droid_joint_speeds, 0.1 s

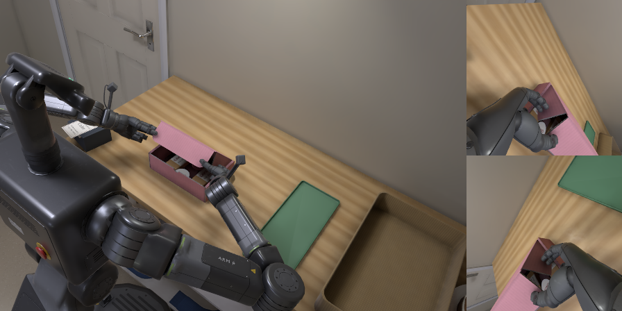R joints 53 64 -70 130 37 -41 160, 438 -109 1013, 33 92 -21, 63 -38 -67, 63, tips 15 7 125, 24 86 125, 6 86 125, -10 40 66, -21 39 60. L joints 54 69 -71 131 37 -39 161, 434 133 1014, 35 -91 -21, -62 -40 67, 52, tips 16 -9 125, 24 -75 126, 6 -78 125, -10 -41 64, -22 -39 58. Torso joints 339. Base. Camera -251 -589 1893, 62 36 -70, 58 -81 9

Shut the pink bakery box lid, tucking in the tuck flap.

[0.16, 0.02, -0.17, -0.17, -0.63, 0.44, -1.19, 0.29, 0.005, -0.047, -0.010, 0.000, 0.050, 0.000, 0.000, 0.054, 0.001, 0.000, 0.000, 0.000, 0.000, 0.000, 0.000, 0.43, 0.47, -0.25, -0.53, 1.24, 0.93, -1.41, 0.48, 0.000, 0.000, 0.000, 0.004, -0.016, 0.001, 0.000, 0.000, 0.000, 0.000, 0.000, 0.016, 0.000, 0.000, 0.000, 0.000, 0.000, 0.000, 0.00]
